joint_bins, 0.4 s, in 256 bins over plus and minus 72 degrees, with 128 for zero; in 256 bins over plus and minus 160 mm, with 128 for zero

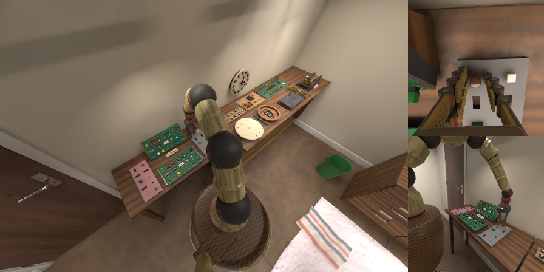R joints 21 37 34 71 0 37 -20, 639 -228 38, 0 0 -100, -1 -100 0, 29. Torso joints 276. Base. Camera 37 141 959, 45 -38 -81, -64 -77 0

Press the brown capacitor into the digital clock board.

128 128 128 128 128 128 128 14 128 128 128 128
